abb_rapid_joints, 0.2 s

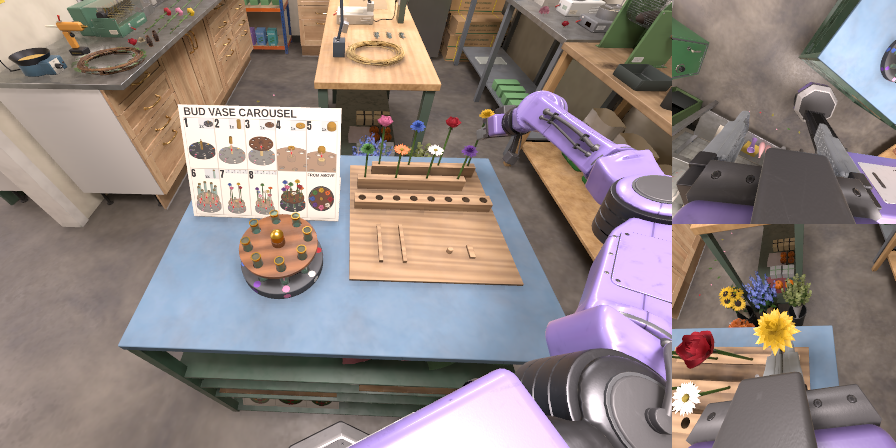R joints 100 68 67 47 -56 -44 -2, 640 -701 167, 69 -18 -70, -26 -97 -1, 5. L joints 161 -17 -59 91 63 -115 -18, 374 453 443, 0 0 -100, 0 -100 0, 94. Torso joints 823. Base. Head -23 50. Camera 122 -30 635, 60 -25 -76, -38 -92 0
T_ROB_R: MoveAbsJ [99.9,68.4,67.3,46.7,-56.4,-44.3,-2.2], vmax, fine, tool0;
T_ROB_R: g_MoveTo 5.1;
T_ROB_L: MoveAbsJ [161.3,-17.0,-59.0,90.5,62.7,-114.7,-17.6], vmax, fine, tool0;
T_ROB_L: g_MoveTo 94.0;
Set_torso [823.1];
Set_base [0.0,0.0,0.0];
Set_head [-22.5,49.6];

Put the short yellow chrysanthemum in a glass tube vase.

T_ROB_R: MoveAbsJ [106.8,68.3,66.5,46.8,-58.6,-51.0,2.4], vmax, fine, tool0;
T_ROB_R: g_MoveTo 6.3;
